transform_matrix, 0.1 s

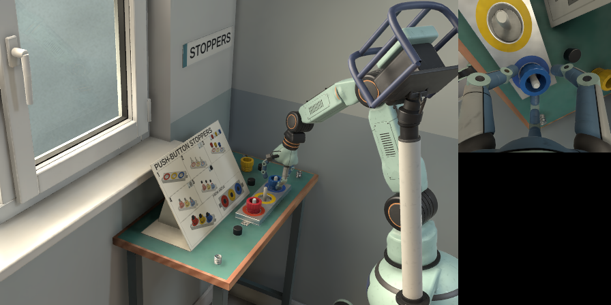R 459 -111 53, 24 5 -97, 63 -77 12, 62, tips 0 -39 146, 34 19 146, -34 20 147. Base. Camera -207 1464 997, 43 -78 -44, -86 -50 5
matrix: 0.739 0.629 0.242 0.459 0.638 -0.768 0.049 -0.111 0.216 0.118 -0.969 0.053; gripper: 0.062; thumb: 0.000 -0.039 0.146; index: 0.034 0.019 0.146; middle: -0.034 0.020 0.147
base: 0.000 0.000 0.000

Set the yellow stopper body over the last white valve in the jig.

matrix: 0.739 0.629 0.241 0.458 0.638 -0.768 0.048 -0.111 0.216 0.118 -0.969 0.060; thumb: 0.000 -0.040 0.146
